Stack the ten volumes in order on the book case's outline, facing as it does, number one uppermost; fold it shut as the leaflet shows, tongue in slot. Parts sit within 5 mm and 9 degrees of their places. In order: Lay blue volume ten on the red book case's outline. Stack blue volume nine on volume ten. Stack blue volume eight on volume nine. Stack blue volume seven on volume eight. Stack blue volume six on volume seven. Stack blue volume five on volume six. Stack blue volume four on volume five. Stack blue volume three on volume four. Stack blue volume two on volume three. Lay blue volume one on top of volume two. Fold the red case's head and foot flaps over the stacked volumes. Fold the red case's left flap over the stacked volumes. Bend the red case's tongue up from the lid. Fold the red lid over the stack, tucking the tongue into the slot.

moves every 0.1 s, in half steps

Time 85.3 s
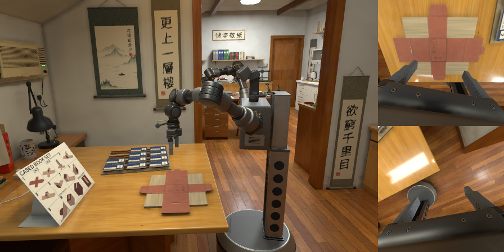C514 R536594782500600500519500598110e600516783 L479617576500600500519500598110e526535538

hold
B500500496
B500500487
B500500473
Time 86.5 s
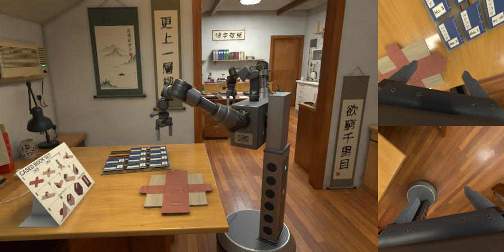C514 R597594804500600500557500582110e651516780 L460617639500600500557500582110e490535581

B500500435
L499500497 B500500442
B500500452
L499500497 B500500464
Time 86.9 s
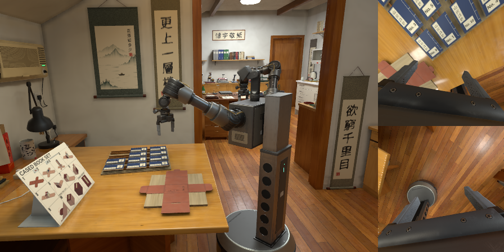C514 R622594805500600500570500572110e673516771 L460616664500600500570500572110e479535604

R498500499 L499500497 B500500476
R496500500 B501500489
R494498499 L499500494 B506500498
L498502496 B518500501
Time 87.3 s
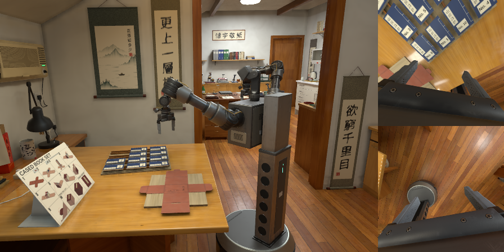C514 R625594805500600500572500569110e678516770 L460616669500600500572500570110e477535611

B533500501
B546500500
B554500500
B559500500
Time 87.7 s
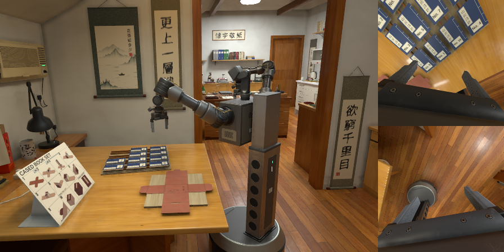C514 R610594821500600500572500569110e665516783 L445617685500600500572500570110e464536624

R500500500 B560500500
B559500500
B552500500
B543500500
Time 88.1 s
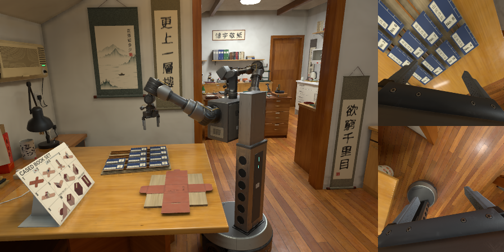C514 R595594837500600500572500569110e648516800 L430617700500600500572500570110e447536641

B531500500
B516500500
hold
hold
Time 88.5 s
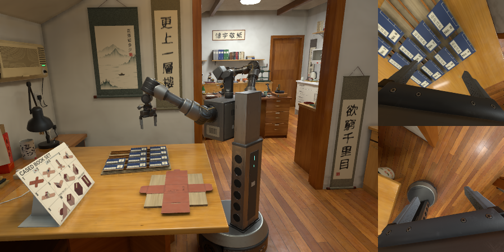C514 R589594842500600500572500569110e641516807 L424617706500600500572500570110e441536648

hold
hold
hold
hold
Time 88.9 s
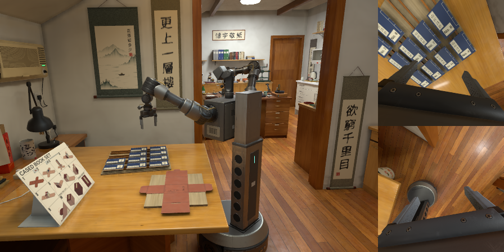C514 R589594842500600500572500569110e642516806 L424617706500600500572500570110e441536647

hold
hold
hold
hold
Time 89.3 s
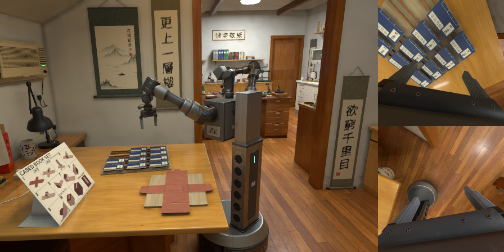C514 R589594842500600500572500569110e642516807 L424617706500600500572500570110e441536647

R500498500 L500498500
R500490500e500492500 L500490500e500492500
R500480500e500480500 L500480500e500480500
R500470500e500470500 L500470500e500470500
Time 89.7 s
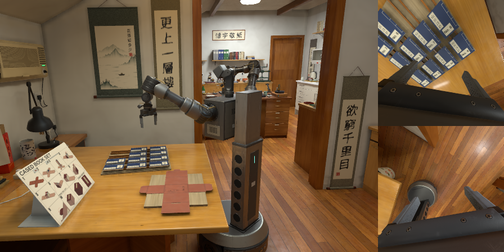C514 R589591842500600500572500569110e642514806 L424614706500600500572500570110e441534647

R501464498e500464500 L501464498e500464500
R500454500e499456497 L500454500e501458498
R500448500e498452496 L500446500e503452499
R500450500e499454497 L500450500e502452501
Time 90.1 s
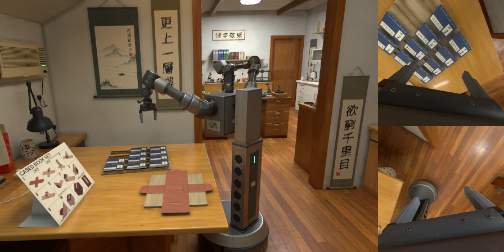C514 R589583842500600500572500569110e641505806 L424605706500600500572500569110e441525647

R501456498e500456500 L501456498e500456500
R500454500e500454500 L500454500e500456500
R500454500e500454500 L500454500e500456500
R500454500e500456500 L500456500e500454500
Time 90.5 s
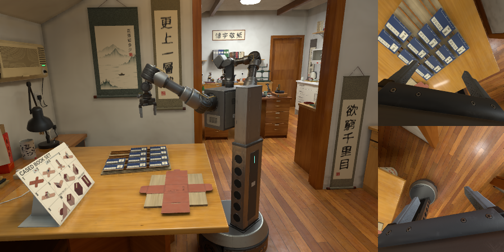C514 R589572842500600500572500569110e641496806 L424594706500600500572500570110e441516647

R501458498e500456500 L500458500e500456500
R500456500e500456500 L500456500e500456500
R500458500e500458500 L500458500e500458500
R500456500e500458500 L500456500e500458500
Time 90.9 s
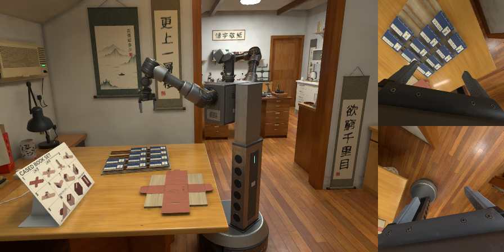C514 R589563842500600500572500569110e641487806 L424586706500600500572500570110e441507647

R500458500e500458500 L500458500e500458500
R500460500e502458501 L500460500e500458500
R501460498e500458500 L501460498e500458500
R500456500e500456500 L500456500e500456500
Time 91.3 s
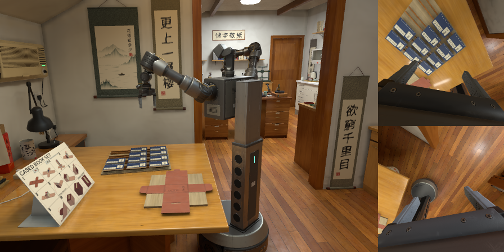C514 R589554842500600500572500569110e641478806 L424577706500600500572500570110e441498647

R500456500e500456500 L500454500e500456500
R500458500e502458501 L500458500e500458500
R500456500e500458500 L500458500e500458500
R500458500e500458500 L500460500e500460500
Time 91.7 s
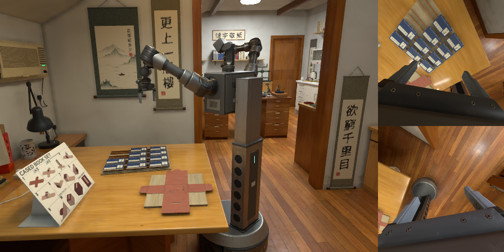C514 R589546842500600500572500569110e641469806 L424569706500600500572500570110e441489647

R500458500e500458500 L500458500e500458500
R501460498e502458501 L501458498e500458500
R500460500e502458501 L501458498e500458500
R502462501e501460503 L500462500e498460499
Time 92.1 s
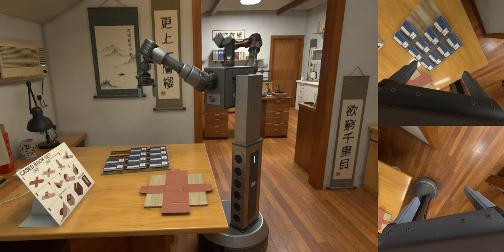C514 R589537842500600500572500569110e641460806 L424559706500600500572500570110e441480647

R502470501e501464506 L500470500e497464501
R500482500e502476504 L500482500e497476501
R500492500 L500492500
hold
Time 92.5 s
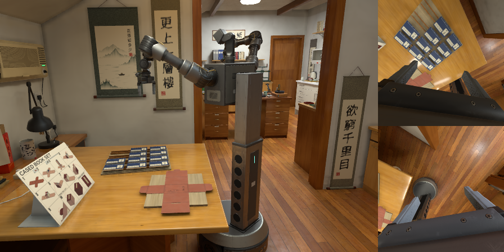C514 R590534842500600500572500569110e642455807 L424556706500600500572500570110e441475647

hold
hold
L503516499499496497486
L507538500499490497500
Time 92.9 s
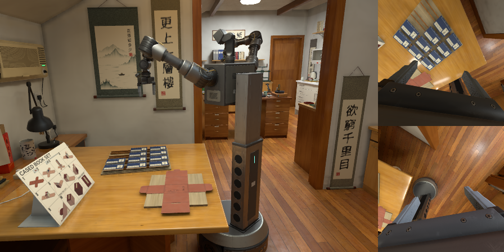C514 R590533842500600500572500569110e642455806 L425558706501600500570499571110e441476648

L510568499499482494500
L510586499497476493500
L513602498496474491500
L515606498496472491500e467574508
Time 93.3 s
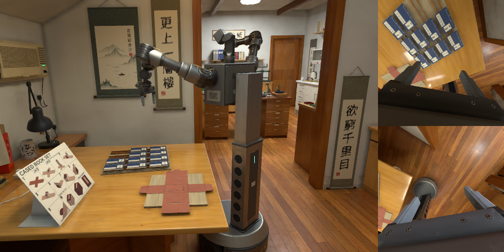C514 R590533842500600500572500569110e642455806 L427574706505600498560498580096e435485650

L517606499499472490500e467584503
L517606499498472492500e471588505
L515606498498472492500e476586504
L514604499498472492500e481586507
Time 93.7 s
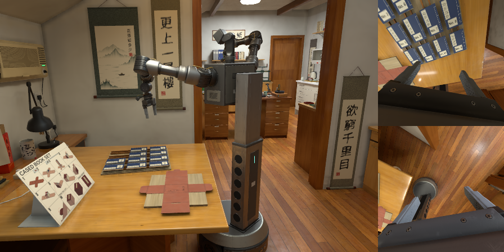C514 R590533842500600500572500569110e642455806 L430599705513599498540497592096e429503651

L516606501499472490500e485588505
L516606501498472492500e490588505
L515606498498472492500e495576509
L517604499498472492500e495580509
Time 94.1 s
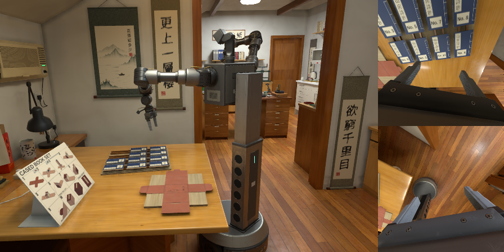C514 R589533842500600500572500569110e642455807 L433619705519598499522497597096e427521653

L516604501498472492500e503600499
L516608501496472491500e510620495
L514606499497472489500e517612496
L515606498498472492500e520600498
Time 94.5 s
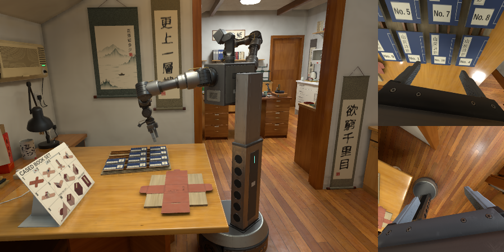C514 R590533842500600500572500569110e642455806 L436641706526596501502498600096e429542654

L515600498498474492500e522586502
L513590501499478494500e521570508
L508568502499486497500
R500500500 L504546500501492498500
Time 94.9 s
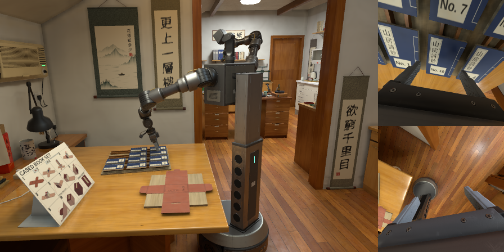C514 R589533842500600500572500569110e642455806 L439660706530595504486500599096e433557655

L500522500
L500508500500500500500
L500500500
hold
hold
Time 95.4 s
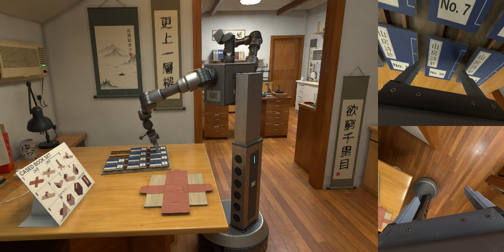C514 R589533842500600500572500569110e642455806 L439662705531595504485500599096e433559656

L500510500
L500522500
L502528501
L500526500
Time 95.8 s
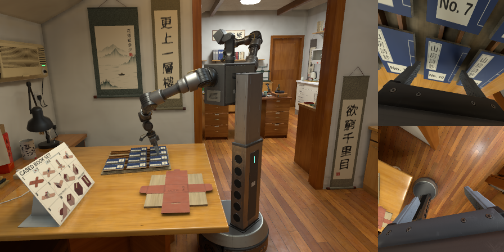C514 R589533842500600500572500569110e642455806 L439666706531595504486500599096e434561658

L500516500
hold
L500500500
hold
hold
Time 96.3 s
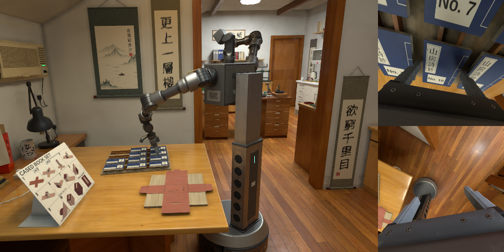C514 R589533842500600500572500569110e642455806 L439668706531595504486500599096e435563658

L500500500500500500485
hold
hold
hold
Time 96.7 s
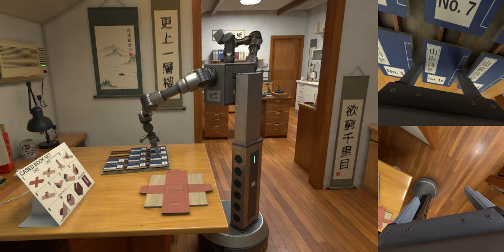C514 R589533842500600500572500569110e642455806 L439668706531595504486500599085e435563658

L501488498
L502470497
L509462475
L519472439500502500500
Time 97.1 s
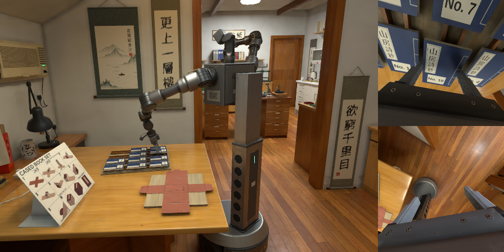C514 R589533842500600500572500569110e642455806 L440663704530595504486500599085e434560654

L529486407
L533492393501502498500e505476404
L535496390501502498500e508474406
L534496392500504500500
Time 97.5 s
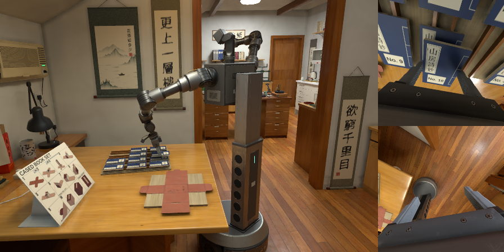C514 R589533842500600500572500569110e642455806 L447661680531595504488500599085e435555635

L534496392
L534496392500502500500
L535498390500502500500
L535498390499504497500
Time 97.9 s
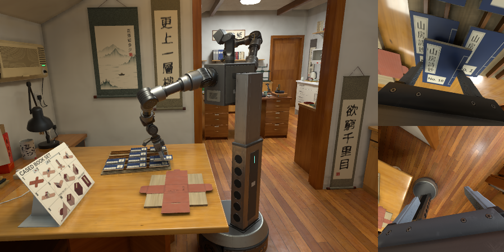C514 R589533842500600500572500569110e642455806 L453661661530595504489500599085e439550617

L533498389
L532496391500504500500
L534496392
L534496392500502500500
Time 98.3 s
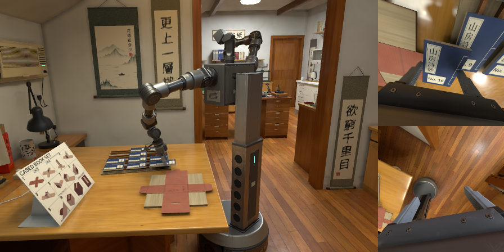C514 R589533842500600500572500569110e642455806 L460660638531595503492500600085e445542603

L534496392500502500500
L533496389500504500500
L534498392
L534500392500502500500
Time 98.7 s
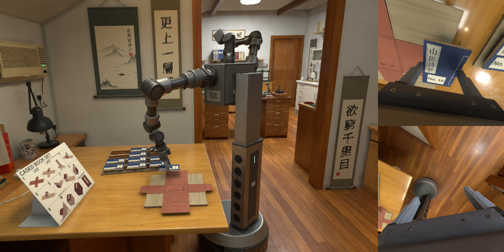C514 R589533842500600500572500569110e642455806 L468660613531595502494500600085e451534594

L533502393500502500500
L531504392
L534508392498502499500
L534510392
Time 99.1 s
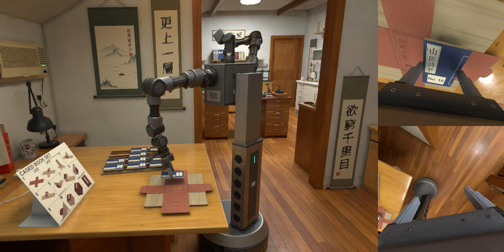C514 R589533842500600500572500569110e642455806 L474661593531595502495500600085e454531591

L532512395500502500500
L528514405
L522520429
L514526462
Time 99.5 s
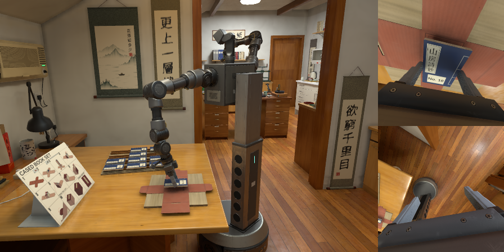C514 R589533842500600500572500569110e642455806 L480665573531595502496500600085e454536590

L506522487
L501512498
hold
hold
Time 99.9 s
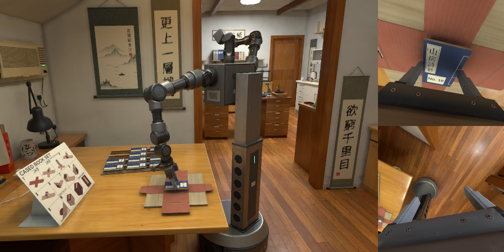C514 R589533842500600500572500569110e642455806 L481667572531595501496500600085e455540591

hold
L498506499500502500500
L497514501
L499516502
L499512502
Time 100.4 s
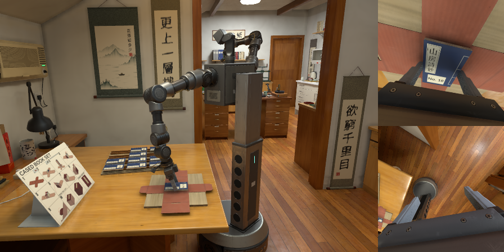C514 R589533842500600500572500569110e642455806 L480669573531595501497500600085e455542592

hold
L500502500
hold
hold
L500500500500500500513
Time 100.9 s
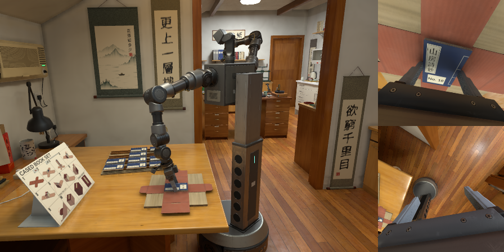C514 R589533842500600500572500569110e642455806 L480670572531595501497500600085e455543592

hold
hold
hold
L500496500
